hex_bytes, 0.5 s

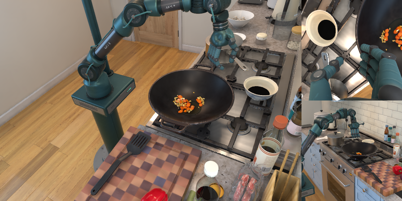R 268 544 830, 17 97 -16, -97 14 -20, 40, tips 0 -30 144, 35 28 147, 12 28 147, -12 28 147, -35 28 147. Camera 1655, -7 66 75, 99 10 0

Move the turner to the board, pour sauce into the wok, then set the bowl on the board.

97566495E90A99B7F5AE1800800800800800800800800800800800800800800800
